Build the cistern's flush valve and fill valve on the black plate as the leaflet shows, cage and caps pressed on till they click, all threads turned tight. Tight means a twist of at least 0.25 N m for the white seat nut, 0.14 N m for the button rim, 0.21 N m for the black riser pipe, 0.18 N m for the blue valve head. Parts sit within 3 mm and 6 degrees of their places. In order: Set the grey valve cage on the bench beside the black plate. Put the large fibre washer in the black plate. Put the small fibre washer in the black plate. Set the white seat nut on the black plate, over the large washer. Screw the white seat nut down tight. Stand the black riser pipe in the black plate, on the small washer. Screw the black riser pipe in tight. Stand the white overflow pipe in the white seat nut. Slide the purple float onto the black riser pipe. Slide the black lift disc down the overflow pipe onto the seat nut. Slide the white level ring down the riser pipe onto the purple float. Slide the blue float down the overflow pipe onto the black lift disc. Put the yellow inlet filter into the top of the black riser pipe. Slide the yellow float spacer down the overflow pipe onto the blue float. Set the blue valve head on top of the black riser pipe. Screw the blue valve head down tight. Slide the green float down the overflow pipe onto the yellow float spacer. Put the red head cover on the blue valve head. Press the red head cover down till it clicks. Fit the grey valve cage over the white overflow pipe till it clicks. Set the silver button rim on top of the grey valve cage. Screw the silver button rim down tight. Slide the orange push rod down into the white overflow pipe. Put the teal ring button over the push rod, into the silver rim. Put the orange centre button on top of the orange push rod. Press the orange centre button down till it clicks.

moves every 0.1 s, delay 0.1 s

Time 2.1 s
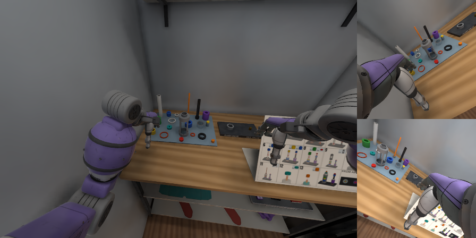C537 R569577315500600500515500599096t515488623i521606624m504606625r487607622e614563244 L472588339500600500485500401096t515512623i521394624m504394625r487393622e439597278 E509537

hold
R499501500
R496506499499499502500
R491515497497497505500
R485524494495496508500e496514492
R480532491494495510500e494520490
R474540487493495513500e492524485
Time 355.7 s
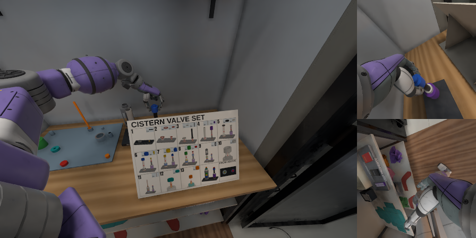C537 R529667226425512565521597506096t515488623i521606624m504606625r487607622e541586140 L468583383500600499406500465031t516478624i524432625m507432625r490458556e408531314 E535537

L499500500500466500500t500502500i500497500m500497500
L499500499500458500500t499504500i500495500m500496500r500501504
L500500499500456500500t499503500m500496500r500501505
L501500500500455500500r500501505
L500500501501454500500r500501506
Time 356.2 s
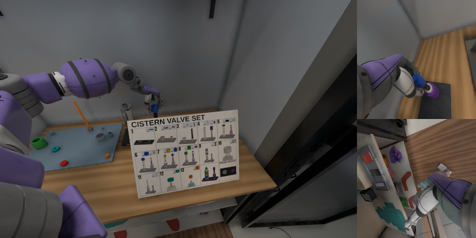C537 R529667226425512565521597506096t515488623i521606624m504606625r487607622e541586140 L467583383500600499438499422039t516481624i524426625m506427625r490459559e402532309 E535537

Re500500499 L500500501501452500500e511492510
L500500501500450500500r500500504
L499498501500449500500t500499500
L499500500500450500500e532488523
L500500500501459500500i499500500
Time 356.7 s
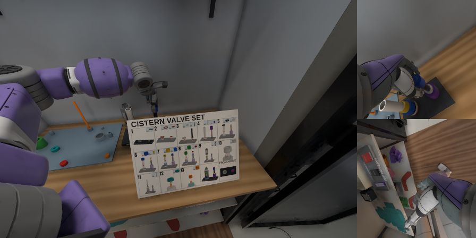C537 R529666226425512565521597506096t515488623i521606624m504606625r487607622e541586140 L467583383501600499519499402041t515481624i524426625m507426625r490460566e409528315 E535537

L500500500500478501500
L500501500499493501500
L499500500
hold
Lt500495500i500504500m500505500
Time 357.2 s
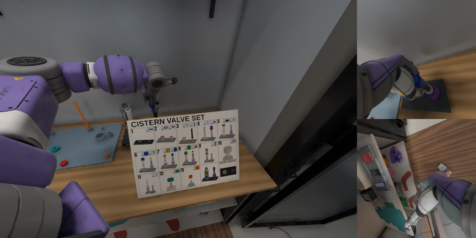C537 R529666226425512565521597506096t515488623i521606624m504606625r487607622e541586140 L467583383501600500554500416040t515481624i523425625m507426625r490460566e417526320 E535537

L501500500500501500500
Lt500495500i500504500m500505500
L500500500500501500500t500501500i500504500m500505500
L500500500500502500500i500504500m500505500
Li500504500m499500500
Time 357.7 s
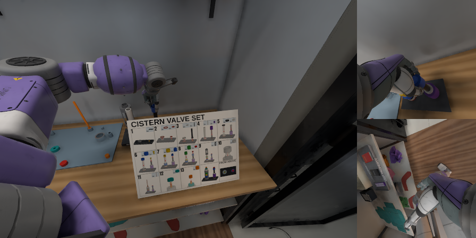C537 R529666226425512565521597506096t515488623i521606624m504606625r487607622e541586140 L467583383501600500553500415032t515478625i523431625m507432625r490460566e417526320 E535537

L500500499500502500500t500493499i500502500m500502499
Lt501479495i499508498m499508497r500500498
L500500500500505500500t502473492i499511496m500512495r500500497
L500500500500511500500i499512496
L500500500500516500500i498513497m500513496r500500497
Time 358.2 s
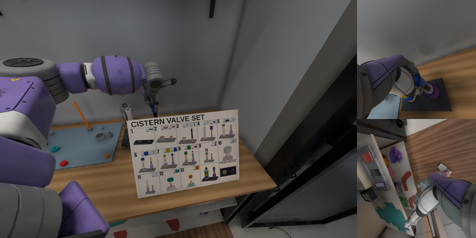C537 R529666226425512565521598506096t515488623i521606624m504606625r487607622e541586140 L467583382500600500547500412028t515475624i524432625m506433625r490460564e416526319 E535537

L500500501500518500500r500500497
L500500501500519500500
L500500500500519500500r500500497
L500500500500519499500
L501500500500518499500
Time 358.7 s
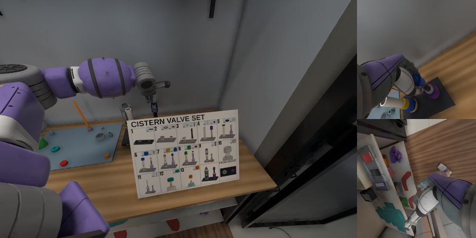C537 R529666226425512565521597506096t515488623i521606624m504606625r487607622e541586140 L467583383500600500516500401028t516475624i523432626m506434625r490460560e409528315 E535537

L501500500500518500500i499512496r500499498
L501500500500519500500
L500500500500519500500
L500500500500519500500t500475493r500499498
L501500500500519500500t500472491i498514496m500513494
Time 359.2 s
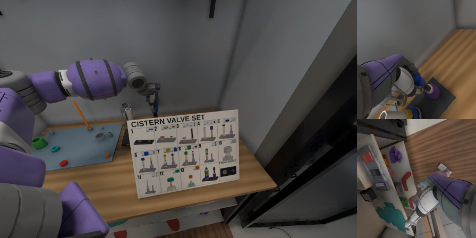C537 R529666226425512565521597506096t515488623i521606624m504606625r487607622e541586140 L467583383500600500483500402027t517475624i524432625m506434625r490459557e404530311 E535537

L501500500500518499500t500469489i498515495m500515493r500499499
L501500500500519499500t500466487i498517495m499516493
L501500499500519500500
L502500499500517500500t498466487
L502500500500512500500m501515493
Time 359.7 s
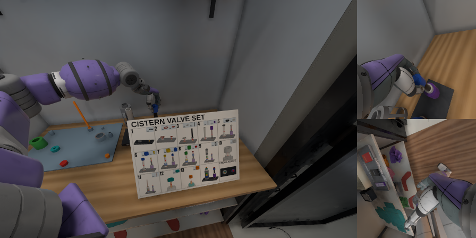C537 R529666226425512565521597506096t515488623i521606624m504606625r487607622e542586140 L467583383500600500452500412026t520475624i524432625m504435625r490457556e402532309 E535537

L501500500500509500500
L502500499500508500500t494467487
L502500499500507500500
L500500500500500500500
Lt492467487i498518494
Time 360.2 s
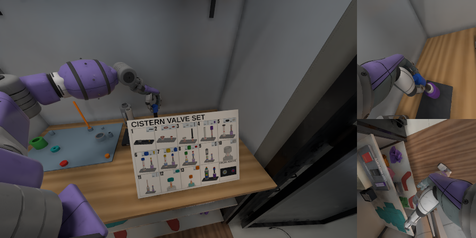C537 R529666226425512565521597506096t515488623i521606624m504606625r487607622e542586140 L467583383500600500441500419026t521475624i524432625m505435625r490457556e402532309 E535537

hold
L501500500t491467487
hold
Lt492471489i498515495m501513494
Lt496488497i499506499m501505498
Lt500501500i500499500m500499500
L501500500500502500500t500501500i500499500
Lt500501500i500498500m500498500
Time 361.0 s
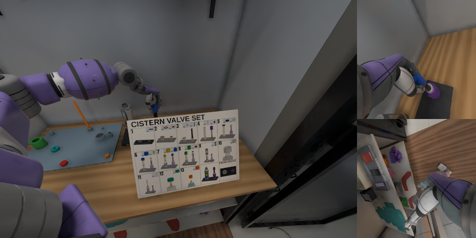C537 R529666226425512565521597506096t515488623i521606624m504606625r487607622e541586140 L467583383500600500443500418029t522476624i524431625m505434625r490457556e402532309 E535537

Lt499501500i500498500m500498500
Lt499504500i500496500m500495500
Lt496507500i500493500m501489500r500502505
Lt495506500m501491500r500503506
Lt495503500m501495500r500502507
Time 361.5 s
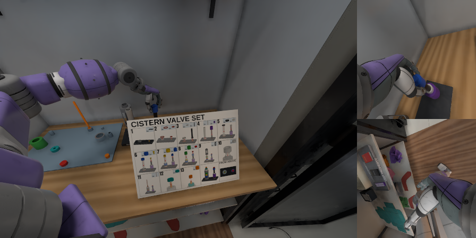C537 R529666226425512565521597506096t515488623i521606624m504606625r487607622e541586140 L467583383500600500442500418042t519482624i524425625m505426625r490459558e402532309 E535537

Li500499500r500500505
L499492500r500500504
L499480500
L497469503500496500500
L492465508500491500500
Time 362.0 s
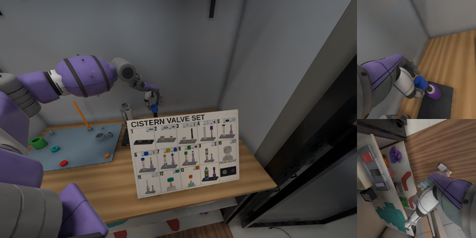C537 R529666226425512565521597506096t515488623i521606624m504606625r487607622e541586140 L467578383500600500443500418046t516484624i524423625m506423625r490460565e402531309 E535537

L486470514500490500500
L480485519500491500500
L483496516
L492500508500498500500
hold
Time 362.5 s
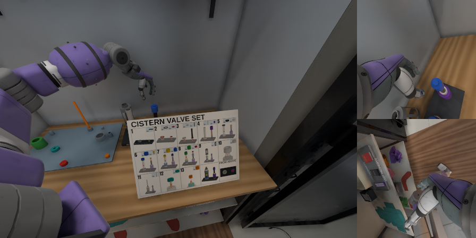C537 R529666226425512565521597506096t515488623i521606624m504606625r487607622e541586139 L459568390501600500454500411046t516484624i524423625m506423625r490460566e403530310 E535537

hold
L500500500
B499502504
B497506515
B495512530
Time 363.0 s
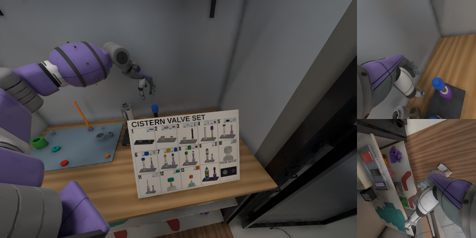C537 R529666226425512565521598506096t515488623i521606624m504606625r487607622e541586139 L459568390500600500455500411046t516484624i524423625m506423625r490460566e403530310 E535537

B492517545
B489522556
B486526567
B485528573
B484529577
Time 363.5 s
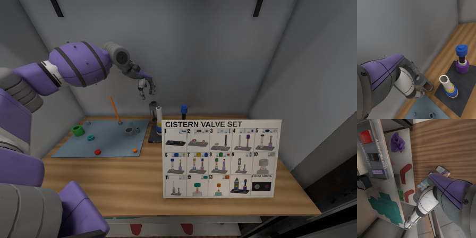C537 R529666226425512565521598506096t515488623i521606624m504606625r487607622e541586138 L459568390500600500455500411046t516484624i524423625m506423625r490460566e407530312 E535537

B485528574
B486527572
B487525565
B489521554
B492516542
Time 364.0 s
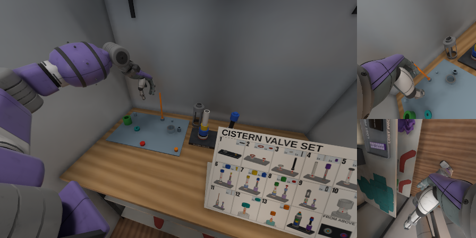C537 R529666226425513565521597506096t515488623i521606624m504606625r487607622e542586138 L460568390501600500455500411046t516484624i524423625m506423625r490460566e407530311 E535537

B495510528
B498505513
hold
hold
hold
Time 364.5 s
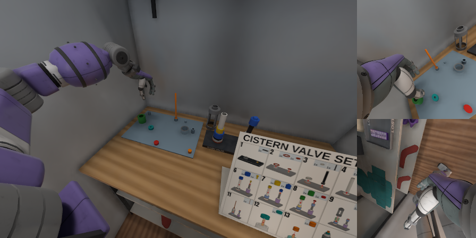C537 R529666226425512565521597506096t515488623i521606624m504606625r487607622e541586140 L460568390501600500454500411046t516484624i524423625m506423625r490460566e403530310 E535537

hold
hold
L494509506500499500500t499505500i500495500m500495500
L487518512500497500500t499507500i500492500m500492500
L480528518500494500500
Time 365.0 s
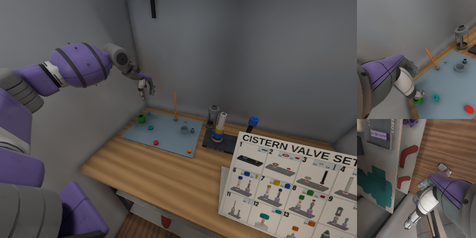C537 R529666226425512565521597506096t515488623i521606624m504606625r487607622e541586140 L458570392501600500455500411050t515486624i524421625m506421625r490460566e403530310 E535537

L476532521500490500500t500504500
L474537523500486500500
L472539525500484500500
L472539525501483501500
L472540525501483501500
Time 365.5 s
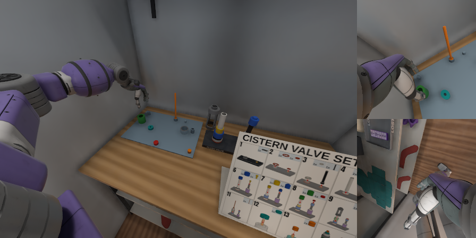C537 R529666226425512565521597506096t515488623i521606624m504606625r487607622e541586140 L445588403501600499476500403061t515491624i524415625m506415625r490460566e406532312 E535537

L477538521501486500500
L483536516500489500500
L490531509500492500500e514507510
L496524504e510504507
L499513501501498500500
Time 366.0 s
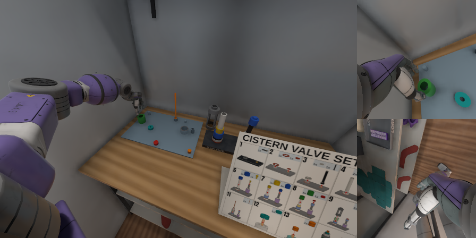C537 R529666226425512565521597506096t515488623i521606624m504606625r487607622e541586139 L436606411501600499496499400061t515491624i524415625m506415625r490460566e414537318 E535537

hold
hold
hold
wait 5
L501507500
L502515500500501501500
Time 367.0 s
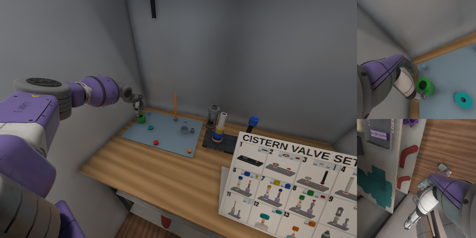C537 R529666226425512565521597506096t515488623i521606624m504606625r487607622e541586140 L436609411501600500497500400061t515491624i524415625m506415625r490460566e415537319 E535537

L502521500
L501522500
L500519500
L500514500
L500507500
